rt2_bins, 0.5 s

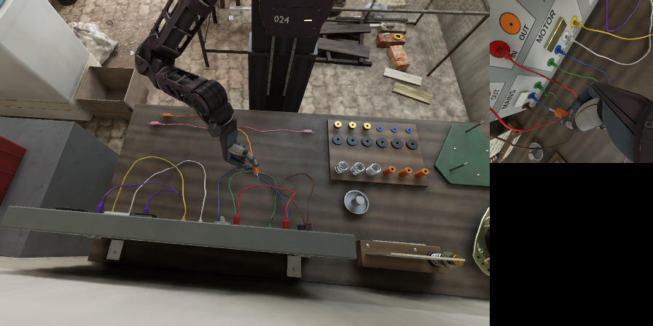R 439 -76 175, 34 87 -36, 29 -47 -84, 1, tips 15 30 105, 14 49 105, 6 38 52, -9 36 47, -18 35 43. Base. Camera 651 -64 739, -36 -6 -93, -9 100 -3

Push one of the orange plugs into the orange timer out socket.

0 191 74 154 169 162 77 255 128 133 125 129 123 125 128 128 128 128 128 128 128 128 128 128 128 128
